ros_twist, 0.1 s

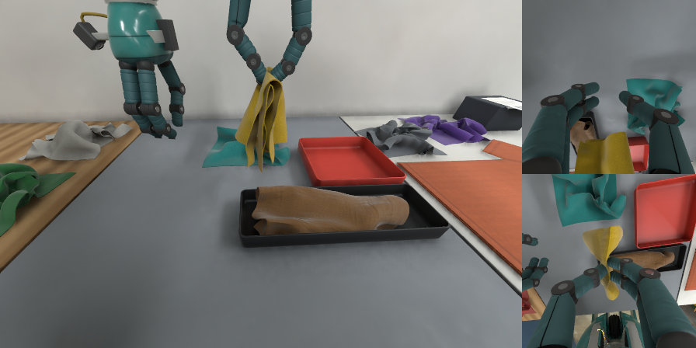R 473 -12 203, -1 0 -100, -4 -100 0, 0, tips 0 -11 145, 12 5 147, -12 6 147. L 489 151 124, 0 0 -100, 99 -11 0, 28, tips 0 23 145, 12 -22 146, -12 -22 146. Base. Head 0 38. Camera 194 0 248, 79 0 -62, 0 -100 0

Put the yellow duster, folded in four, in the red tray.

right_twist: {linear: {x: 0.015, y: -0.010, z: -0.005}, angular: {x: 0.04, y: 0.00, z: 0.04}}
right_gripper: {position: 0.000}
right_thumb: {thumb_x: 0.000, thumb_y: 0.000, thumb_z: 0.000}
right_index: {index_x: 0.000, index_y: 0.000, index_z: 0.000}
right_middle: {middle_x: 0.000, middle_y: 0.000, middle_z: 0.000}
left_twist: {linear: {x: 0.000, y: 0.000, z: 0.000}, angular: {x: 0.00, y: 0.00, z: 0.00}}
left_gripper: {position: 0.028}
left_thumb: {thumb_x: 0.000, thumb_y: 0.000, thumb_z: 0.000}
left_index: {index_x: 0.000, index_y: 0.000, index_z: 0.000}
left_middle: {middle_x: 0.000, middle_y: 0.000, middle_z: 0.000}
cmd_vel: {linear: {x: 0.000, y: 0.000}, angular: {z: 0.00}}
head: {pan: 0.00, tilt: 0.00}
